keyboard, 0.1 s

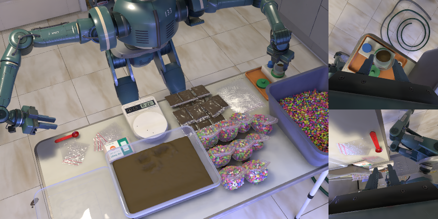R -468 1125 905, 75 59 29, -37 0 93, 27. L 509 1134 1239, 22 95 22, 69 1 -73, 51. Base. Camera 1233, -1 76 65, 100 2 0

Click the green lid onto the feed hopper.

L> a1 f2 x4
